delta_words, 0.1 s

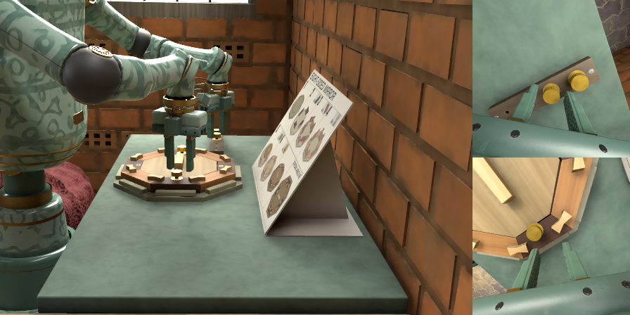R -116 382 1179, 0 100 0, 94 0 -33, 36. L -50 427 1634, 0 100 0, 64 0 77, 42. Base. Camera 1284, 1 29 96, 100 -2 0

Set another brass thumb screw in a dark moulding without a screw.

R right 0 tipaway 0 L up 1 close 40
